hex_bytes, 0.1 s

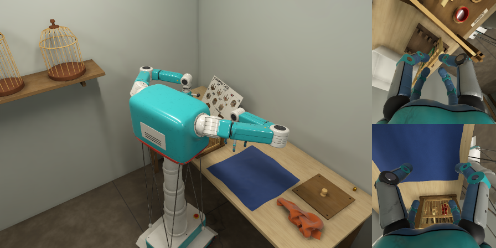R 276 1118 1318, 1 100 0, -96 1 28, 100, tips 0 -57 123, 56 0 123, 0 56 123, -56 0 123. L -18 1105 1739, 0 100 2, 42 2 -91, 27, tips 0 21 123, 20 0 123, 0 -20 123, -21 0 123. Base. Camera 1353, -1 59 81, 100 2 0

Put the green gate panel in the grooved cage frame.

8008008008008008003568008008008008008008008008008008008007F37C08037F4817757C8C800800800800800800800800800800800800800800800
